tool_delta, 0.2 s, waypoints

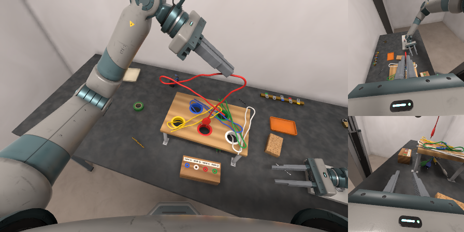R 420 664 174, -94 31 14, 14 0 99, 45. L 147 275 350, 79 56 -26, -31 0 -95, 4. Base. Head 0 54. Camera 744, 0 82 58, 100 0 0

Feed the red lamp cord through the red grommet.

R500500500 L500500500500500500496 B500500500 E500499
